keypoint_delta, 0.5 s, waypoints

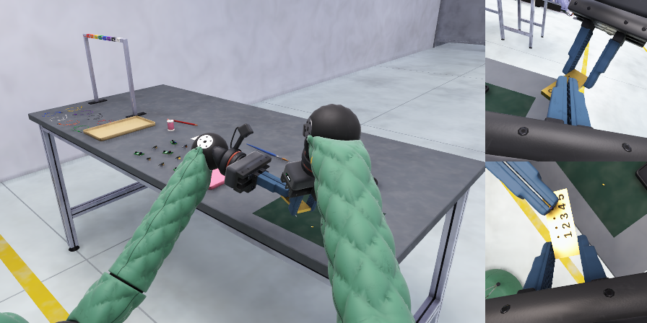R 111 410 695, -15 91 39, 94 0 35, 30. L 80 399 745, 79 20 -57, -58 0 -81, 1. Camera 550, -1 41 91, 100 2 0

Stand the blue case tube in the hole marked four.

R500500500528499510472499489 L501502499503499504498499496
